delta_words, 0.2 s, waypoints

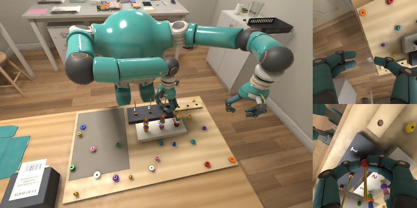R 67 566 495, 0 100 0, 78 0 -62, 12, tips 0 -17 130, 12 12 131, -12 12 131. L 344 451 379, 1 100 0, -98 1 18, 37, tips 0 28 129, 12 -26 131, -12 -26 130. Base. Camera 622, 4 74 67, 100 -5 0

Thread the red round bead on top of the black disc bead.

R up 9 open 4t500497500i500503500m500503500 L open 1t500500500i500500500m500500500
